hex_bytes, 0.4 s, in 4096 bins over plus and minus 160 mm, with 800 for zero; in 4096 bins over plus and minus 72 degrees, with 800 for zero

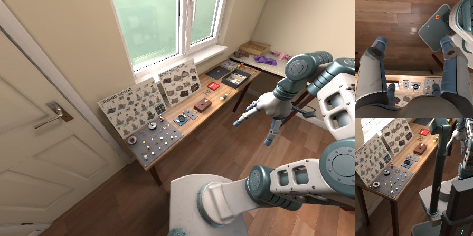R 357 419 319, 0 100 0, -100 0 -1, 160, tips 0 -93 158, 93 0 158, 0 93 158, -93 0 158. Base. Head -1 50. Camera 1497, 0 77 64, 100 0 0

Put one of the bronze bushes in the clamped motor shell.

80080080080080080000080080080080080080080080080080080080087080990B800800
